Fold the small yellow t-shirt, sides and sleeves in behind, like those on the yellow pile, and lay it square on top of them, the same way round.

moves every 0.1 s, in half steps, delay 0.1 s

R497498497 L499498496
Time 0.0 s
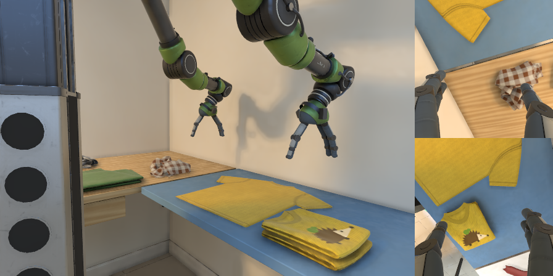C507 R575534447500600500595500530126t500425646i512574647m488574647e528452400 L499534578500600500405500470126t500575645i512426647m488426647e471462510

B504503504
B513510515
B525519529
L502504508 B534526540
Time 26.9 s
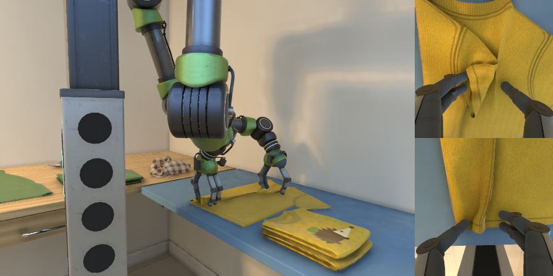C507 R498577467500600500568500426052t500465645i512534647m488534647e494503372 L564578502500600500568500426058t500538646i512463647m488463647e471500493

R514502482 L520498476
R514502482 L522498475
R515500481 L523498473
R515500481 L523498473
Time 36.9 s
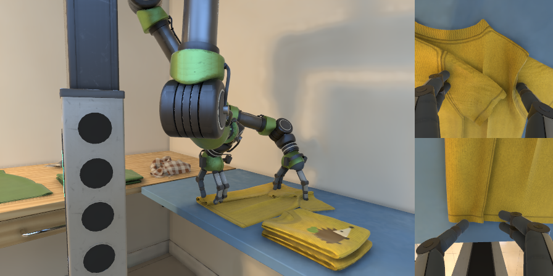C507 R502574464500600500568500426052t500465645i512534647m488534647e492502369 L579579499499600501554502416119t500568647i512432648m488432648e491491495

hold
hold
hold
L498496499
L498490499
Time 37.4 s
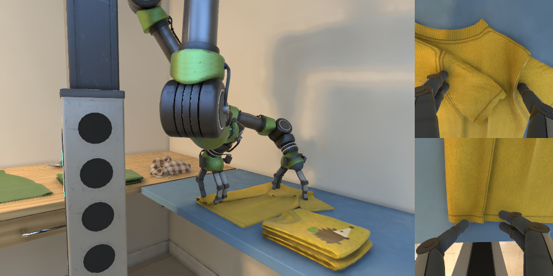C507 R502574464500600500568500426052t500465645i512534647m488534647e492502369 L578579499499600502554502416121t500569646i512430647m488431647e491492495

L498484499
L498478501
L498472501
L498472501t500505500i500498500m500498500
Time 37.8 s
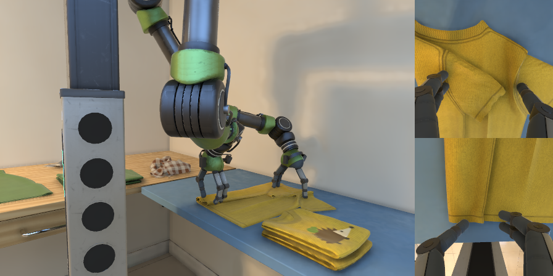C507 R502574464500600500568500426052t500465645i512534647m488534647e492502369 L578577499499600502554502416121t500568646i512430647m488430647e489492495

L498478499
Lt500503500
hold
hold
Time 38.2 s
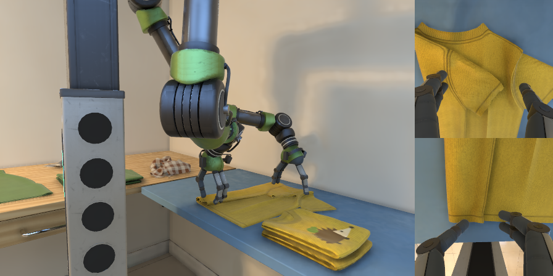C507 R502574464500600500568500426052t500465645i512534647m488534647e492502369 L578574499499600502554502416126t500573646i512428647m488428647e488493495

hold
R499498498t500508500i500491500m500491500 L499498498t500492500i500508500m500508500
R501498496t500503500i500498500m500497500 L503496495t500489500i500512500m500511500
R502498493500502500500t500511497i500491498m500491498 L504494493t500489499i500511499m500511499
R504496491t500505500i500495500m500494500 L506494490t500490499i500510499m500510499
R506496490 L509494487t500489500i500511500m500511500
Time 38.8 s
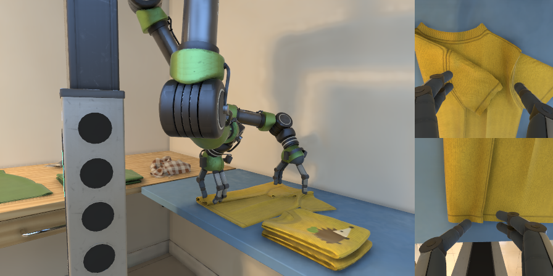C507 R502573463500600500568500426040t500471645i512529646m488529646e492502368 L578574499499600502554502416106t500562646i512440647m488439647e488493495

R509496487500502500500t500502502i500497501m500496501 L510492483t500488500i500512500m500512500
R512494484t500507499i500494499m500494499 L513492480t500488500i500512500m500512500
R514494482500504500500t500517494i500487496m500487496 L514490477498500499500t500488500i500512500m500512500
R515494479t500501500i500499500m500500499 L516490475t500488500i500512500m500512500
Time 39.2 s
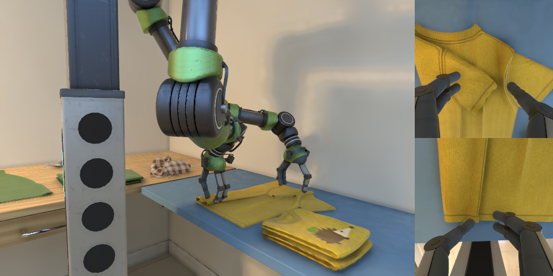C507 R504573461500600500567500425028t500477646i512523647m488522647e491501367 L580573496499600502554502416078t500548645i512453647m488453647e490492494

R514496477t500495502m500504501 L517490472t500488500i500512500m500512500
R516496475500504500500m500506502 L517490472t500488500i500512500m500512500
R516494475 L517490472t500488500i500512500m500512500
R518494476 L517492472t500495500i500504500m500504500
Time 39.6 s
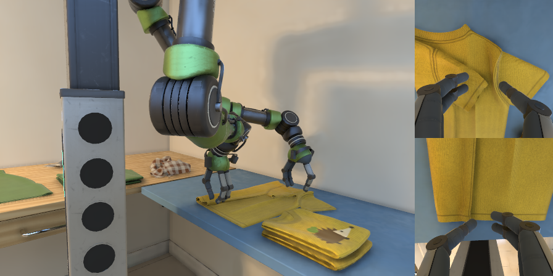C507 R506572458500600500565500424025t500478645i512521646m488521646e489501365 L583571492499600501554501416049t500533646i512467647m488467647e492491493

R518496476499504498500 L517494470t500492498i500506499m500506499
R518496476 L517494472t500497500i500503500m500503500
R518498476499504498500 L517494472499498498500t500497500i500505500m500505500
R516498477500504500500 L517494472t500494499i500505499m500505499
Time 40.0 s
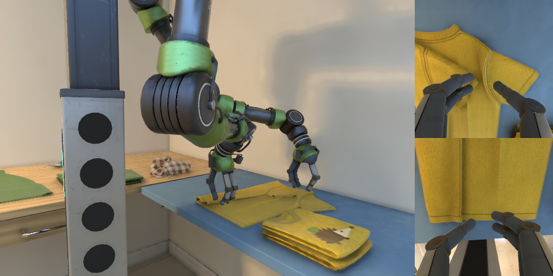C507 R510571454500600500564500423027t500477646i512521646m488522646e486500363 L586570488499600501554501416033t500524645i512475646m488475646e495489491

R516498475500504500500 L517496472t500484495i500512497m500512497
R516498475 L517498472t500498500i500502500m500502500
R518500474500504500500 L517498472t500505502i500497501m500498501
R518500476 L517498472i500495502
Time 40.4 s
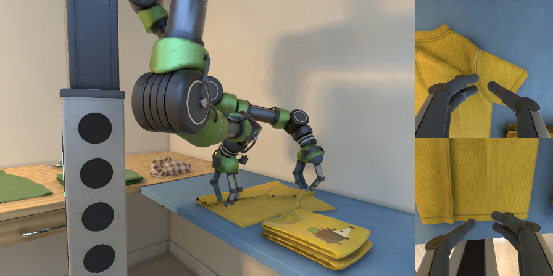C507 R513571450500600500562500422027t500477646i512521646m488522646e483499362 L589570483500600501555501416014t500514643i512483645m488483645e498488490

R518500476500504500500 L516500475m500497501
R518500474 L516500475
R518500474499504498500 L516500475t500501500
R518500474 L515502473
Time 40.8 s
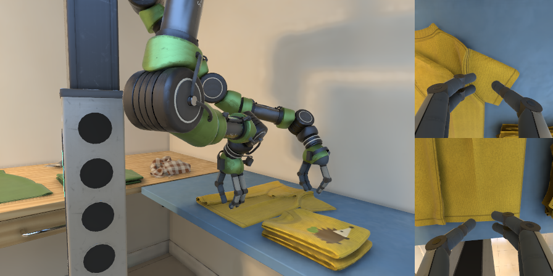C507 R516571446500600500561500421027t500477646i512521646m488522646e480499362 L592570479500600501555501416027t500522645i512478647m488478647e501485489

R518500474499504498500 L516502475
R518500474500504500500 L518502474
R518502474 L518502474
R518502476500504500500 L516504475498498501500
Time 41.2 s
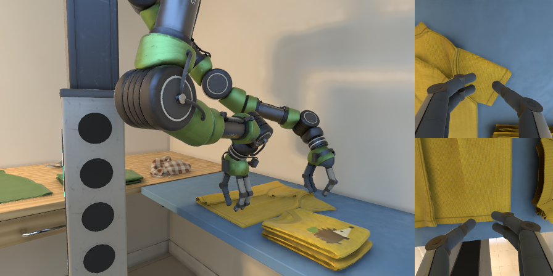C507 R519571442500600500559500419027t500477646i512521646m488522646e476498362 L595571475500600501555501416028t500523645i512478647m488478647e506482487

R516502477 L514504477
R515502479 L511504480
R512502482 L510502483
R510502485499502498500 L506502486
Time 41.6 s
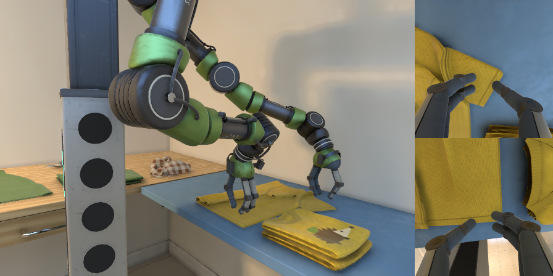C507 R522572438500600500558500418027t500477646i512521646m488522646e473498363 L598572471499600500555500417028t500523645i512478647m488478647e512476485

R509500487 L505502488
R506500490 L502500491
R505500495500502500500 L502498493
hold
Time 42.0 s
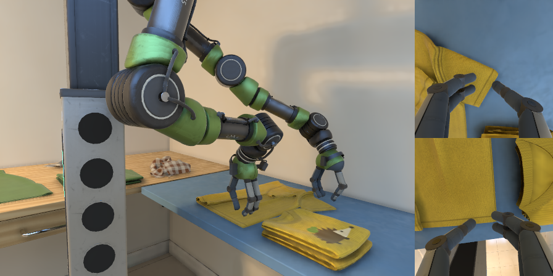C507 R524572436500600500557500418027t500477646i512521646m488522646e471497364 L600572469500600500555500417028t500523645i512478647m488478647e517471484

hold
hold
L496498501
hold
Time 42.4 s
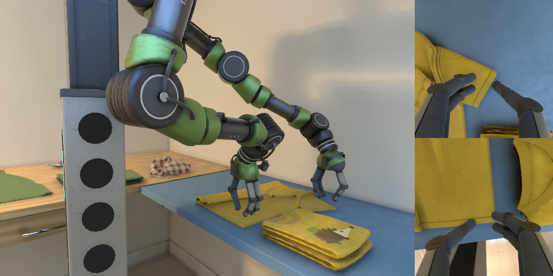C507 R525572435500600500556500417027t500477646i512521646m488522646e471497365 L600572468499600500555500417028t500523645i512478647m488478647e518469484

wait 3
R498500499 L496498501e494510500
R498508499e502510501 L496506501e494518500
R498520499e502522501 L496520501e496528499
R498530501e502532501 L496530499e498534501
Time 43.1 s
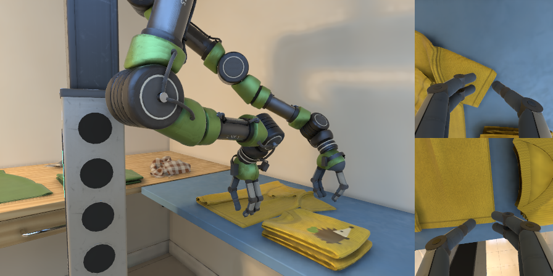C507 R525573435500600500556500417027t500477646i512521646m488522646e471498365 L600573468500600500555500417028t500523645i512478647m488478647e518470484

R498528501e502532501 L498528501e500530500
Le500518500
Le500506500
hold
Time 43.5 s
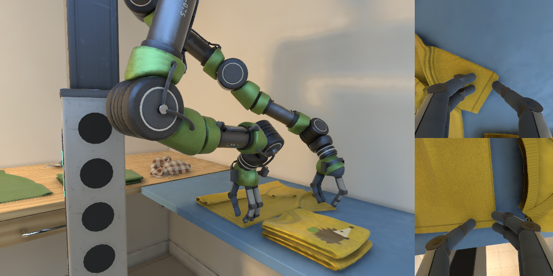C507 R525577435500600500556500417027t500477646i512521646m488522646e471502365 L600577468499600500555500417028t500523645i512478647m488478647e518474484

hold
hold
R498498501e502508499 L496496499e479530500
Re500518500 Le465558500
Re499528498 Le456578500
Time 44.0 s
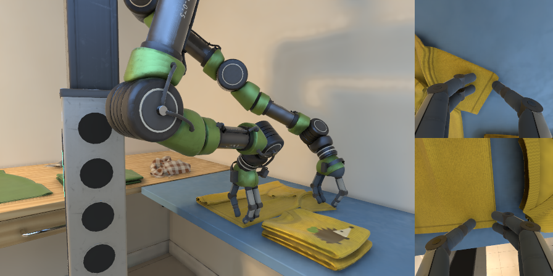C507 R525577435500600500556500417027t500477646i512521646m488522646e471503365 L600577468500600500555500417028t500523645i512478647m488478647e517475484

Re497536497 Le461580501
Re497540497 L496498501e467574501
R498500501e499538498 Le475564501
Re499532498 L498500501e484548500
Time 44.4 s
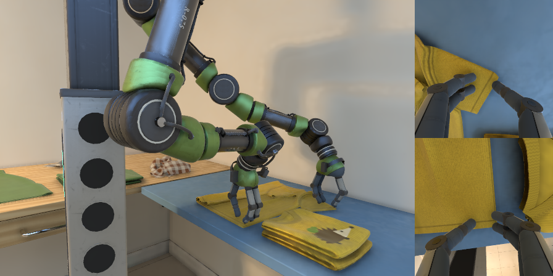C507 R525577435500600500556500417027t500477646i512521646m488522646e470508364 L600577468500600500555500417028t500523645i512478647m488478647e510488484

Le490530501
hold
hold
L498498501
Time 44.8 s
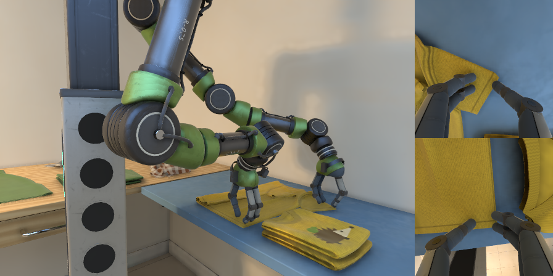C507 R525577435500600500556500417027t500477646i512521646m488522646e470512364 L600577468500600500555500417028t500523645i512478647m488478647e508495484

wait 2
R498502501 L499500502
L501502504
R498504499 L502502506
R499506498 L502504506
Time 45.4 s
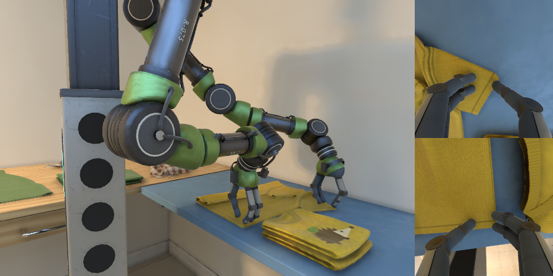C507 R525578435500600500556500417027t500477646i512521646m488522646e470512364 L600578469500600500555500417028t500523645i512478647m488478647e508495484

R499506498 L502504506
R499506498 L502502506
L501502504
R498502501
